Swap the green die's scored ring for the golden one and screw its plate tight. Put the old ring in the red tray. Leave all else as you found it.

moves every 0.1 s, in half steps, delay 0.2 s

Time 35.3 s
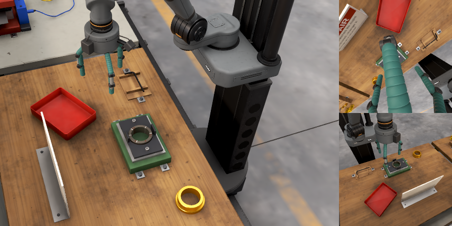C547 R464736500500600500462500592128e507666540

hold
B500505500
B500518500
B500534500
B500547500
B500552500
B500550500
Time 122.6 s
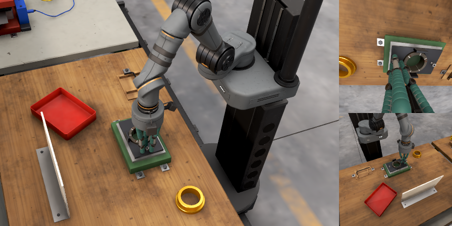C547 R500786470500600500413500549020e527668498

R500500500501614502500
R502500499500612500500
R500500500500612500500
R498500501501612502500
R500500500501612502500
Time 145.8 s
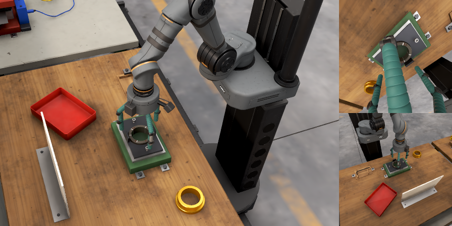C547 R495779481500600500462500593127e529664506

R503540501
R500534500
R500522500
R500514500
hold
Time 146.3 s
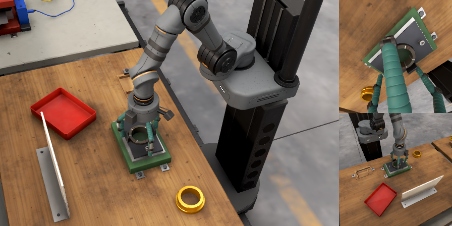C547 R495790481500600500462500593127e523669502

hold
hold
R500500500500500500473
hold
hold
hold
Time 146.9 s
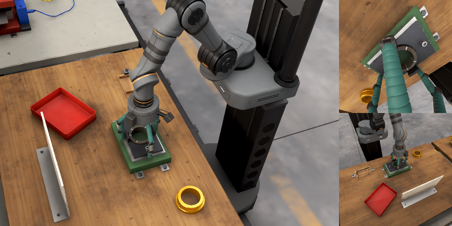C547 R496791481500600500462500593126e523669501

hold
hold
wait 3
R501498502
R501496502
R500492500
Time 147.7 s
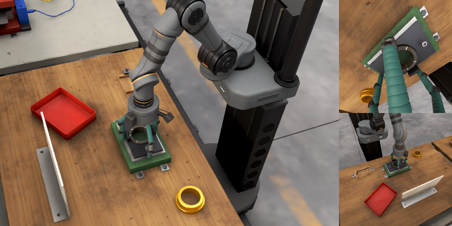C547 R496791481500600500462500593122e523669501

R500488500
R498484501
R500484500
R500486500
R501482502
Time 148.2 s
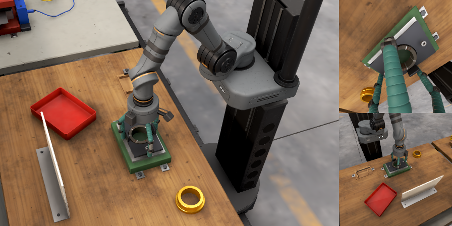C547 R495790481501600499462501593122e523668502

hold
hold
hold
R500496500503500501500
hold
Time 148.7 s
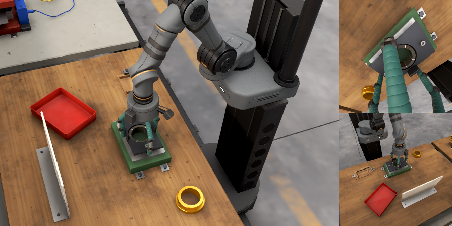C547 R496788481500600499462501593122e524667503

hold
hold
hold
R501496502
R503496501
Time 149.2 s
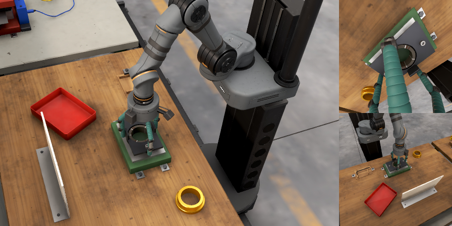C547 R495788481500600500462500593122e524668503

hold
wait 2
R501490502
R501484502
R498470501
R493462499501498502500
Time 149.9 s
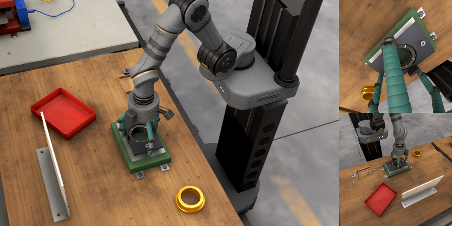C547 R496787481500600500462500593122e525667503

R474462490501494502500
R452468482503490501500
R422480474502486499500
R404492467500480500500
R394496465499478503500
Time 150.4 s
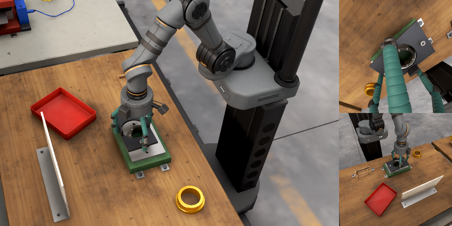C547 R489779478500600501457499590122e525666505

R398498463499480503500
R413504469499482503500
R432516476497486503500
R458532486498492505500
R484544494
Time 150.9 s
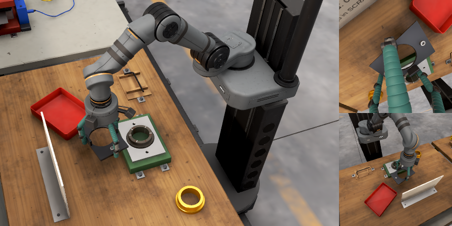C547 R464781469502600501441500581122e506680500

R497548497
R500544500
R501534502
R501520502
R501506502
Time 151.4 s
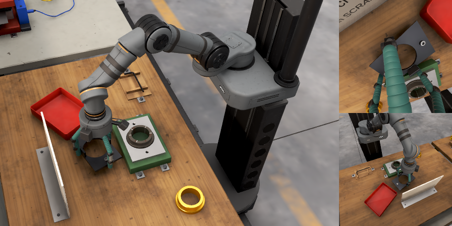C547 R460794468500600500439500580122e500688497

hold
hold
R502492499
hold
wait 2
R500492500
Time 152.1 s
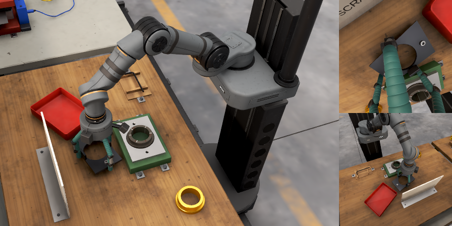C547 R460797468500600500439500580122e499690496

hold
hold
hold
R501500502
R501506502
R503512501
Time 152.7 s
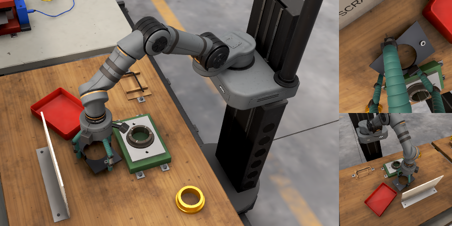C547 R459797468500600500439500580122e499690496

R502512499
R503512501
R501510502
R501506502
R500506500500500500510
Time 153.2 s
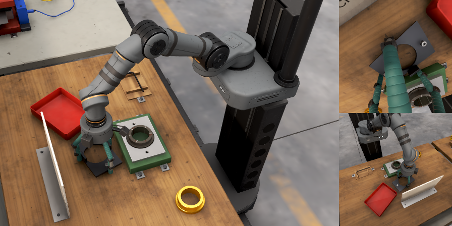C547 R460801468500600500439500580122e498692495

R502504499
hold
hold
R501502502
hold
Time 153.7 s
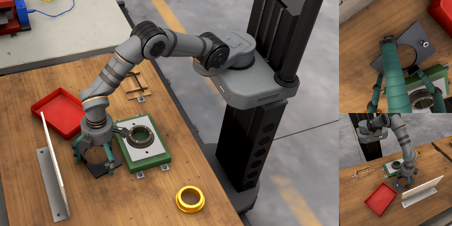C547 R460802468500600500439500580128e498693495

hold
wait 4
R498502501
hold
hold
hold
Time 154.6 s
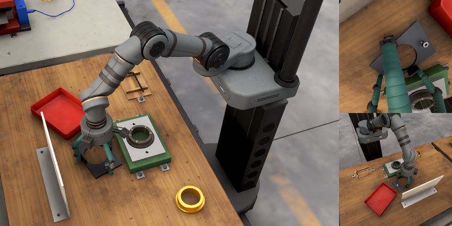C547 R460803468500600500439500580128e498693495

R500490500
R500478500
R500460500
R502442499500500500472
R505422502
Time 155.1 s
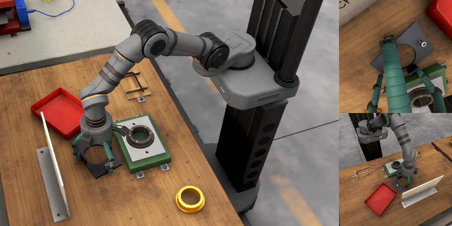C547 R460800468500600500439500580128e498692495

R514414507
R538430520
R563450533
R587474546e569438526
R602492555
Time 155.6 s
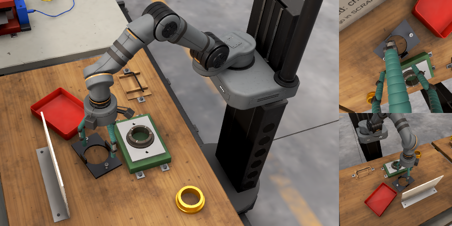C547 R467780472499600500439500580100e509676502

R606504555
R595510549
R569522535
R543534522
R520538511
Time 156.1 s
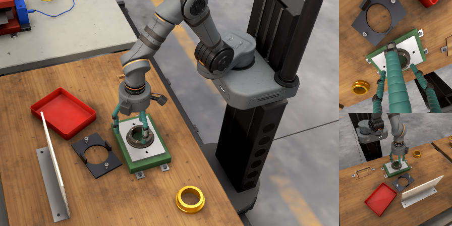C547 R491781485499600499439500580100e525665508

R506536504
R500526500
R500514500499500498470
hold
R500502500500500500500
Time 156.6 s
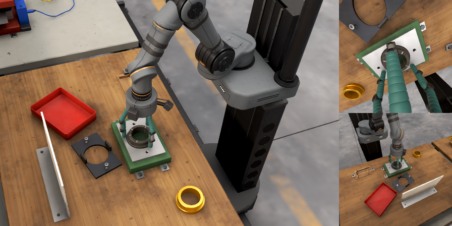C547 R494788486500600500439500580100e523667506

R500500500
hold
hold
hold
hold
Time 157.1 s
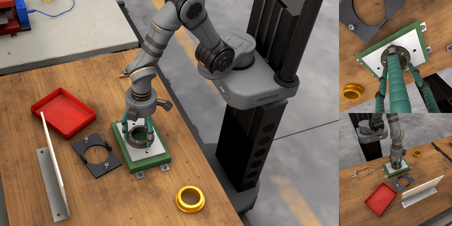C547 R493789486500600500439500580083e522667506

R502496499
R502490499
R502478499
R498466501
R485460507
R465462516
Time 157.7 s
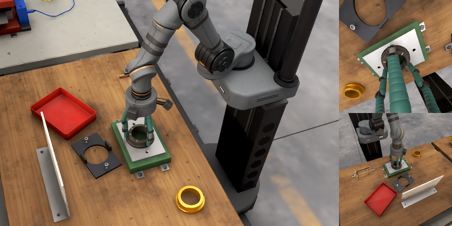C547 R494785486500600500439500580083e524666507

R436468529500494500500
R410480539500490500500
R395490545498488501500
R391496550499488503500
R391496550499488503500
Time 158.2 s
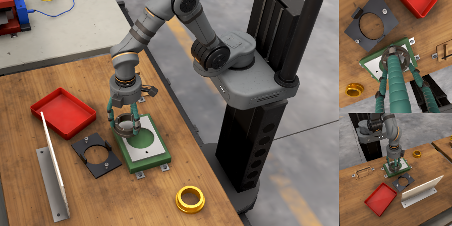C547 R478779493501600501435500576083e519666513

R391496550499490503500
R391496550499490503500
R388496549499488503500
R390496548499488503500
R392496547499490503500
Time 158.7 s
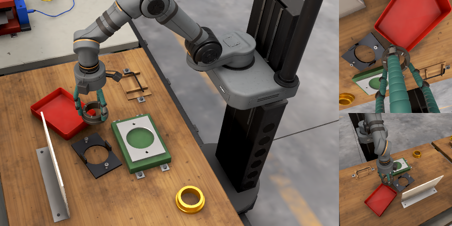C547 R449779506501600500427501569083e499675521

R404502541500492504500
R425508532500492504500
R455512516
R478510505
hold
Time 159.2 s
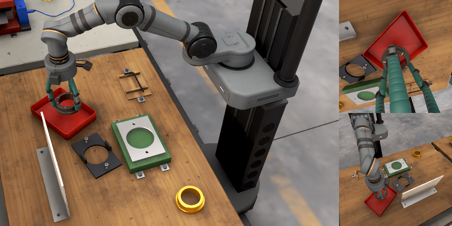C547 R425782517501600500422501562083e481692530

hold
R500494500
hold
hold
R502504499
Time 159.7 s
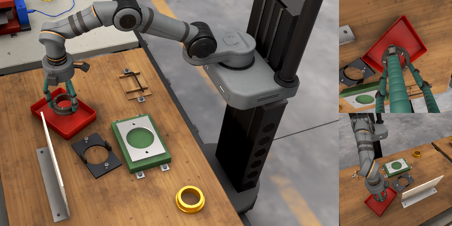C547 R423783517500600500422500562083e479695530

R502516499
R500532500500502500500
R498542501
R500540500
R502528499
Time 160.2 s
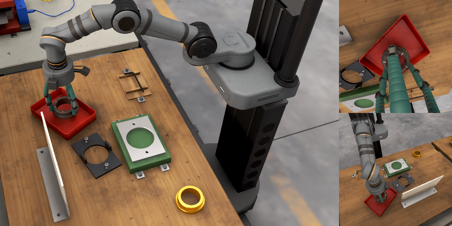C547 R423789517500600500422500563083e478697530

R502514499
R502508499500500500513
hold
R502504499
hold
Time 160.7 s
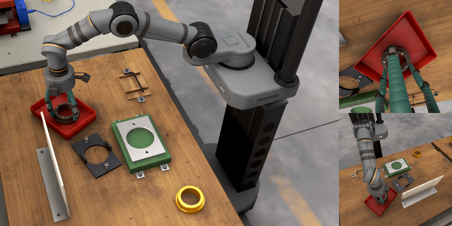C547 R423796517500600500422500563088e476700529

hold
R500500500
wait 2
R500490500
R500480500
R500462500
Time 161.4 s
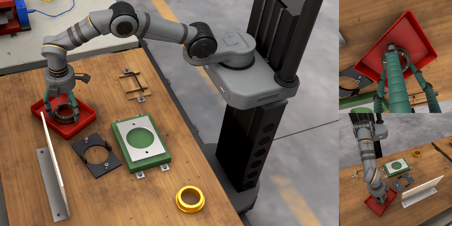C547 R423796517500600500422500563096e476701529

R502448499
R505442498
R513446490500502500508
R534462474
R559476456
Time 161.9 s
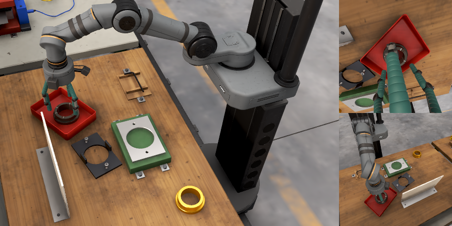C547 R424784516500600500422500563096e480693530

R580488439
R591496430
R594500427
R594500427
R597500428
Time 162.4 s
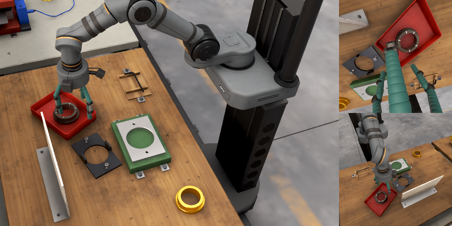C547 R442779502499600500423499564104e494679520

R595500428
R595500428e563478450
R594500427
R596500426
R593498429
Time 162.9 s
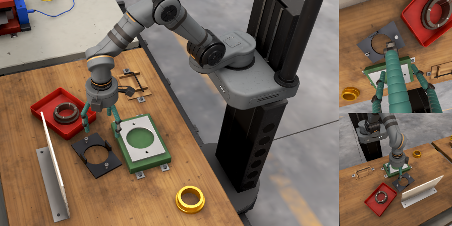C547 R468780483499600500423500564104e511672507

R593500429
R594500427
R594500427500498500500
R595500428
R595500428
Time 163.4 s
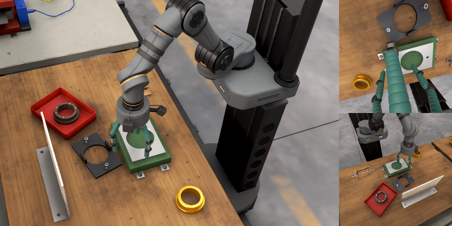C547 R491779465500600500423500564104e524670498

R593500429
R594500427
R592500427
R591502430
R586506432
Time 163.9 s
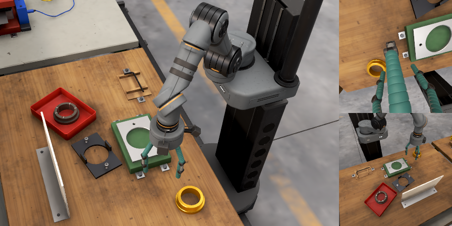C547 R516779446499600500422499563104e539670486

R568516447
R545524464
R522526481
R506522495
R500512500
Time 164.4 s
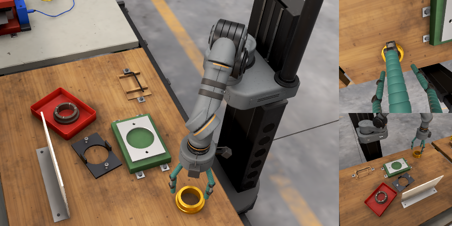C547 R536783430499600501422499563104e551674475

hold
hold
hold
hold
hold
R500510500
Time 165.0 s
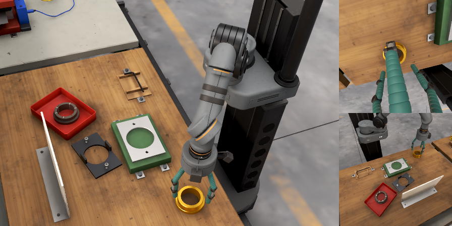C547 R537785430500600500422500563104e551675474

R498518501
R498528501
R497534499
R500536500
R500532500
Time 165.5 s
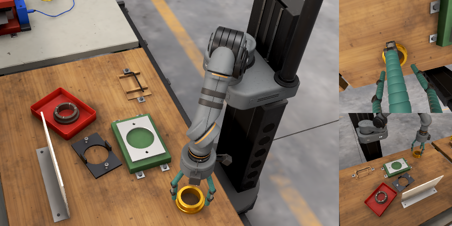C547 R537790430500600500422500563104e550677472

R500522500
R500512500
R500506500
hold
hold
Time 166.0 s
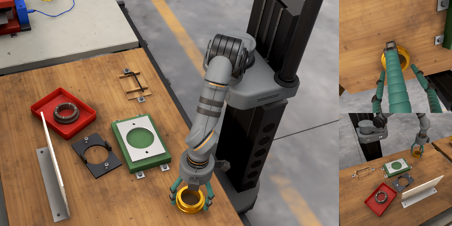C547 R537796430500600500422500563104e549681469

R500498500500500500466
hold
R500500500
hold
hold
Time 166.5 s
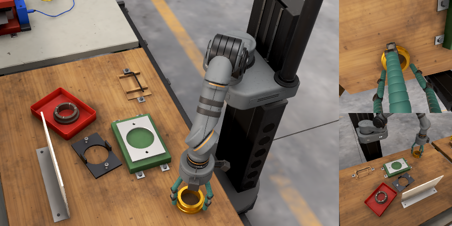C547 R537796430500600500422500563093e549681469

hold
hold
hold
R502492499
R502482499
R500464500
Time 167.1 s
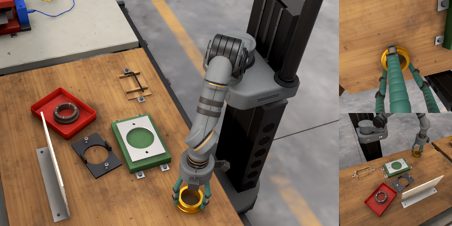C547 R537796430500600500422500563083e549681469

R498448501
R497438503
R494440507
R479454527
R462468548
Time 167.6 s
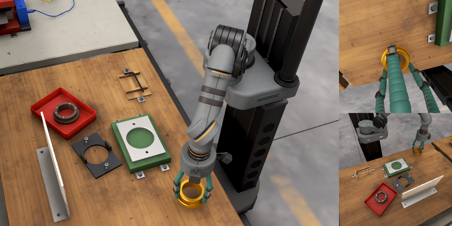C547 R537786430500600500422500563083e550676473

R444482574
R431490591
R428496598
R428496598
R428496598
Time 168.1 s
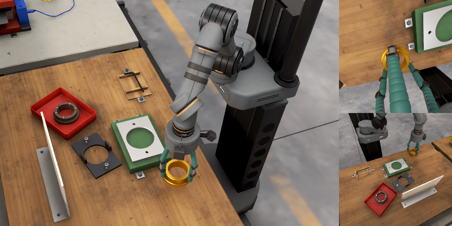C547 R523780447500600499422500563083e544669486

R426496599
R426496597
R428496594
R440500585
R450502569
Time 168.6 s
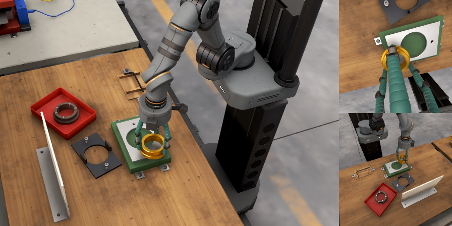C547 R503781473500600500422500563083e532664502

R469506543
R485506520
R496502506
hold
hold
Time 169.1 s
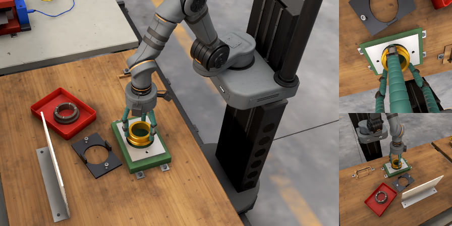C547 R493783486500600500422500563083e524664510

R502502499
R500508500
R500512500
R500514500
R501514502
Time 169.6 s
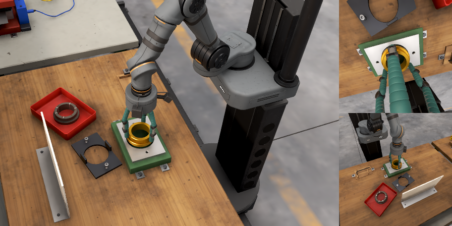C547 R493785486500600500422500563083e523665509

R501512502
R500508500
R502504499
hold
hold
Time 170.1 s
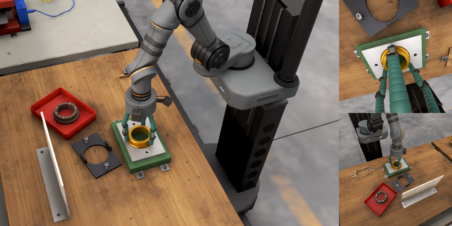C547 R493789486500600501422500563083e520667507

R500500500
hold
R500504500500500500517
hold
hold
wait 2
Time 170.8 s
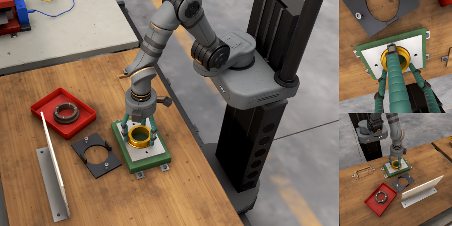C547 R493789486500600501422500563093e520667507

hold
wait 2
R500492500
R500482500
R495468498
R488458492500502500528
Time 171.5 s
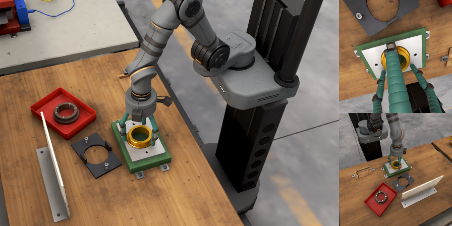C547 R493788486500600500422500563100e520667507

R465460481500508500500
R439470468500516500500
R416486455499520498500
R401498446500520500500
R399504447500518500500
